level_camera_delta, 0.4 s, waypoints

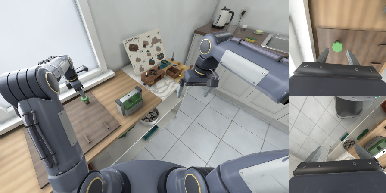R 214 377 340, 0 100 0, -100 0 -2, 110. L -403 530 484, 0 100 0, 68 0 -74, 60. Base. Camera 641, 0 76 66, 100 0 0

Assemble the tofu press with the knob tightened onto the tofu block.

R500500500 L499549501501497500500
